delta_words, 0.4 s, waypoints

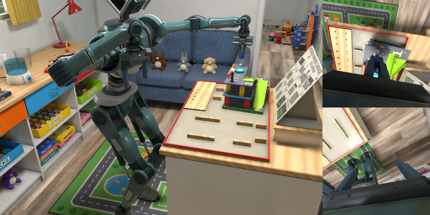R -116 453 1127, -1 100 0, -57 -1 -82, 110. L 469 572 1758, 0 100 0, 92 0 -39, 11. Base. Camera 800, -1 46 89, 100 3 0

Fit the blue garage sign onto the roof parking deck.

R right 0 L down 6 tipaway 0 close 11 B500500500
